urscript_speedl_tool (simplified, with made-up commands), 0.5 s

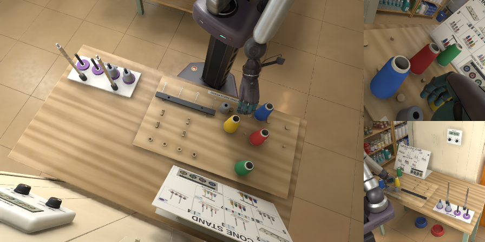R 288 788 364, 0 100 0, 7 0 -100, 51, tips 15 14 124, 22 79 125, 4 80 126, -12 80 122, -28 83 110. Base. Camera 871, 2 94 34, 100 -2 0

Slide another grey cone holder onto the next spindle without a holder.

speedl(in_tool([-0.001, 0.000, 0.051, 0.02, -0.01, -0.02]), a=5)
rq_move(119)
set_thumb([0.000, 0.000, 0.000])
set_index([0.000, 0.000, 0.000])
set_middle([0.000, 0.000, 0.000])
set_ring([0.000, 0.000, 0.000])
set_little([0.000, 0.000, 0.000])
set_base([0.000, 0.000, 0.000])
